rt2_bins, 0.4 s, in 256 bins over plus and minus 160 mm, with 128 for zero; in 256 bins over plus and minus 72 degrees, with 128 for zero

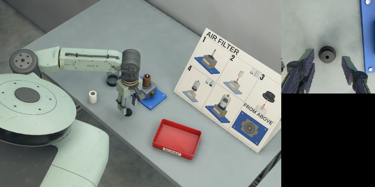R 625 -105 900, 0 0 -100, 81 -59 0, 46. Base. Camera -441 -416 2341, 61 15 -78, 31 -95 6

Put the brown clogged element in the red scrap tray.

0 157 119 187 128 128 116 158 128 128 128
